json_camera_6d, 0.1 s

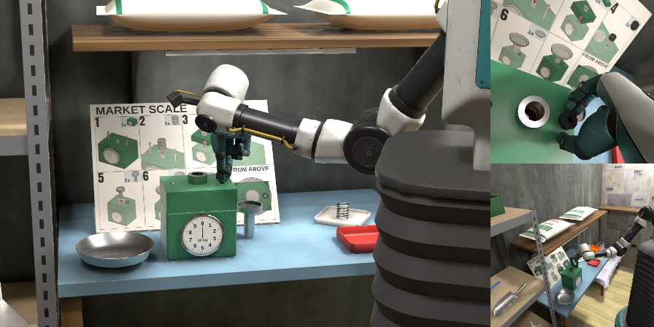R -46 21 1697, -2 97 24, 8 -24 97, 32, tips 15 23 124, 24 70 125, 6 70 125, -10 41 62, -21 40 57. Base. Camera 620, 1 -97 -26
{"arm": {"position": [-0.046, 0.021, 1.697], "rotation": [-0.996, -0.039, 0.076, 0.083, -0.239, 0.967], "gripper": 0.032, "thumb": [0.015, 0.023, 0.124], "index": [0.024, 0.070, 0.125], "middle": [0.006, 0.070, 0.125], "ring": [-0.010, 0.041, 0.062], "little": [-0.021, 0.040, 0.057]}, "base": [0.000, 0.000, 0.000]}

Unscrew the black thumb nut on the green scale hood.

{"arm": {"position": [-0.047, 0.020, 1.696], "rotation": [-0.841, -0.147, 0.520, 0.541, -0.212, 0.814], "gripper": 0.032, "thumb": [0.014, 0.023, 0.124], "index": [0.024, 0.071, 0.125], "middle": [0.006, 0.070, 0.125], "ring": [-0.010, 0.041, 0.063], "little": [-0.021, 0.039, 0.059]}, "base": [0.000, 0.000, 0.000]}
